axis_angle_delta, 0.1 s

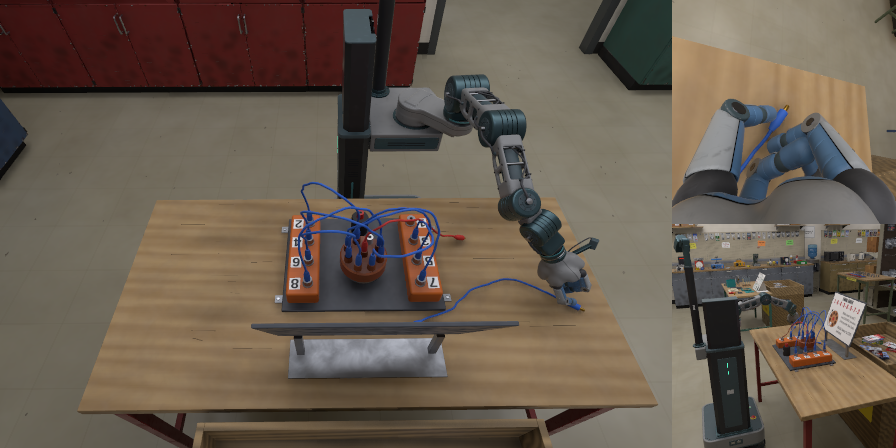R 415 -693 54, 57 -30 -76, -56 -82 -9, 25, tips 0 -27 158, -15 0 130, 0 18 157, 23 0 97. Base. Camera -242 -1184 990, 1 62 -78, 100 -1 0

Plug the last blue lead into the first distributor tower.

position: 0.3 -0.4 -1.0; rotation: -0.49 0.51 -0.71 0.7; index: -0.2 0.0 -0.3; middle: 0.0 0.0 0.0; ring: 0.1 0.0 0.2
base: 0.0 0.0 0.0
